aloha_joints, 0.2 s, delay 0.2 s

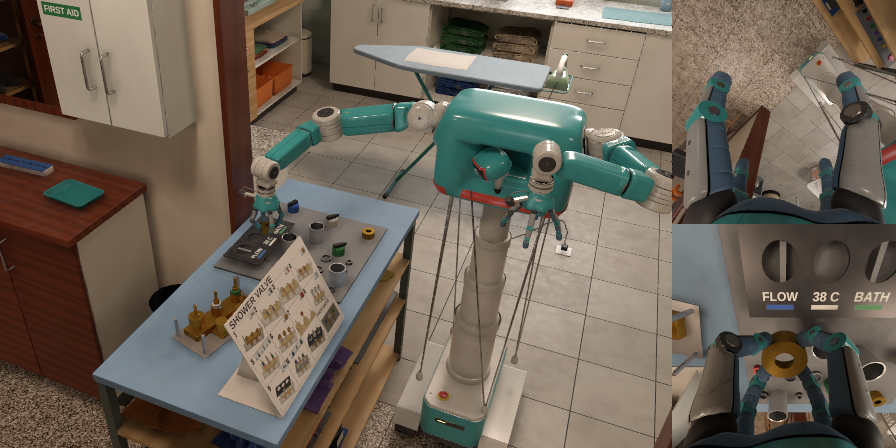R joints 17 79 -24 67 83 -79 -149, 367 -674 149, 0 0 -100, -72 69 0, 38, tips 0 -25 122, 26 0 122, 0 27 122, -26 0 122. L joints 87 49 -59 109 -79 102 -10, 395 140 391, 0 0 -100, 0 -100 0, 126, tips 0 73 123, 73 0 123, 0 -73 123, -73 0 123. Torso joints 563. Base. Camera 1923 224 1348, -77 -32 -55, -40 92 2
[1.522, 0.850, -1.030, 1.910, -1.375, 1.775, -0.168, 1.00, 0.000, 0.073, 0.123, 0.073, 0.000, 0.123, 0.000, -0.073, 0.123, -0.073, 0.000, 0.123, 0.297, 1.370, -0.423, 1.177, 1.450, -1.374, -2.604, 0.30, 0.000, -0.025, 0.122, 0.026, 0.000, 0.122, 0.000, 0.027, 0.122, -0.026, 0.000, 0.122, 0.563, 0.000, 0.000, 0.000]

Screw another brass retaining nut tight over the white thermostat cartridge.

[1.522, 0.851, -1.030, 1.912, -1.374, 1.775, -0.167, 1.00, 0.000, 0.073, 0.123, 0.073, 0.000, 0.123, 0.000, -0.073, 0.123, -0.073, 0.000, 0.123, 0.295, 1.372, -0.422, 1.180, 1.451, -1.374, -2.603, 0.19, 0.000, -0.004, 0.111, -0.004, 0.000, 0.106, 0.000, -0.004, 0.105, 0.005, 0.000, 0.105, 0.563, 0.119, 0.000, 0.000]
